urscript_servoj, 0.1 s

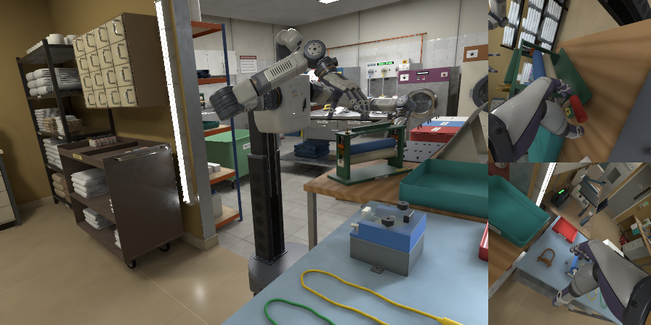R joints 89 72 -64 114 -104 85 -140, 518 -340 325, 0 0 -100, 100 0 0, 96, tips 15 -12 123, 21 106 124, 4 106 125, -13 107 122, -28 104 102. L joints 49 63 -52 96 112 -75 -106, 501 272 95, 33 -19 -92, 50 87 0, 75, tips 15 -1 124, 24 -92 125, 7 -91 125, -10 -41 61, -22 -39 56. Torso joints 731. Base. Camera 913 -1247 444, -67 70 -26, 74 67 -8
servoj([1.5577, 1.2650, -1.1101, 1.9959, -1.8132, 1.4907, -2.4453]) # right
rq_move(0) # right
set_thumb([0.015, -0.012, 0.123]) # right
set_index([0.021, 0.106, 0.124]) # right
set_middle([0.004, 0.106, 0.125]) # right
set_ring([-0.013, 0.107, 0.122]) # right
set_little([-0.028, 0.104, 0.102]) # right
servoj([0.8506, 1.0932, -0.9125, 1.6689, 1.9599, -1.3158, -1.8435]) # left
rq_move(55) # left
set_thumb([0.015, -0.001, 0.124]) # left
set_index([0.024, -0.092, 0.125]) # left
set_middle([0.007, -0.091, 0.125]) # left
set_ring([-0.010, -0.041, 0.061]) # left
set_little([-0.022, -0.039, 0.056]) # left
set_torso([0.731])
set_base([0.000, 0.000, 0.0000])

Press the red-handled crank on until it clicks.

servoj([0.8763, 1.1002, -0.9112, 1.6713, 1.9724, -1.3348, -1.8304]) # left
rq_move(60) # left
set_thumb([0.015, -0.003, 0.124]) # left
set_index([0.024, -0.091, 0.126]) # left
set_ring([-0.010, -0.041, 0.063]) # left
set_little([-0.021, -0.039, 0.057]) # left
set_base([0.000, 0.000, 0.0001])
